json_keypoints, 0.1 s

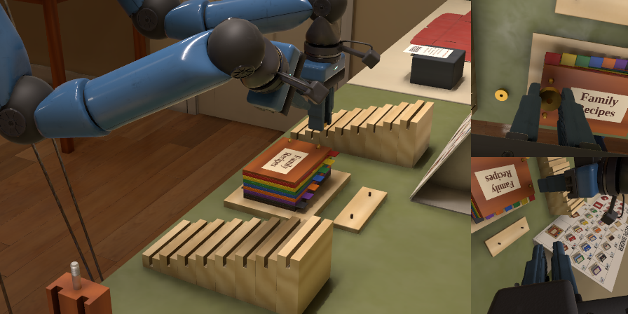R 590 -15 1068, 30 76 -58, 21 54 82, 10. L 604 174 950, 0 1 -100, -33 -94 -1, 23. Base. Camera 711 -1056 1476, -19 88 -44, 98 21 -1
{"right": {"points": [553.9, -106.4, 1136.8, 587.0, -23.5, 1055.3, 593.3, -7.3, 1079.8]}, "left": {"points": [604.1, 173.7, 1069.5, 597.0, 154.0, 949.4, 611.2, 194.8, 949.7]}, "base": [0.0, 0.0, 0.000]}

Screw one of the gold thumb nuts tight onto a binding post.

{"right": {"points": [553.6, -106.6, 1137.0, 586.8, -23.6, 1055.5, 593.1, -7.5, 1080.0]}, "left": {"points": [604.1, 172.1, 1070.0, 597.9, 155.6, 950.0, 609.0, 189.1, 950.0]}}
